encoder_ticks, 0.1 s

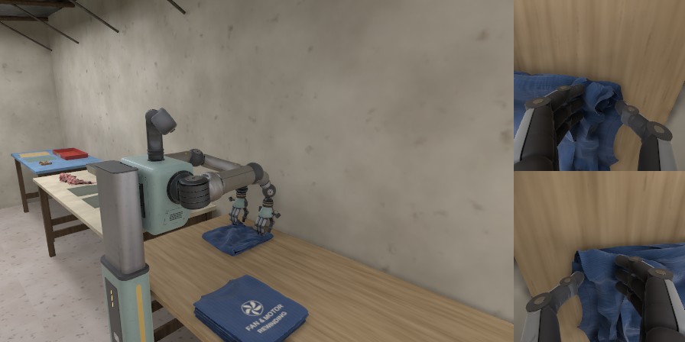R joints 94 -3 -129 44 -67 34 -40, 641 -69 46, -11 0 -99, -99 -2 11, 46, tips 0 -33 145, 23 31 146, 0 31 147, -23 31 146. L joints 94 9 -123 52 -69 26 -44, 643 145 45, -9 0 -100, 100 -1 -9, 47, tips 0 33 145, 23 -31 146, 0 -31 147, -23 -31 146. Torso joints 724. Base. Camera -570 -1180 804, 69 68 -24, 70 -71 1
3112,2009,584,2553,1281,2438,1598,46,0,-33,145,23,31,146,0,31,147,-23,31,146,3115,2145,649,2643,1259,2347,1543,47,0,33,145,23,-31,146,0,-31,147,-23,-31,146,724,0,0,2048

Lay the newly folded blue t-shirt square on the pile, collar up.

3107,2007,582,2548,1284,2437,1598,46,0,-33,145,23,32,146,0,31,147,-23,32,146,3112,2144,648,2640,1261,2346,1543,47,0,33,145,23,-31,146,0,-31,146,-23,-32,146,724,0,0,2048
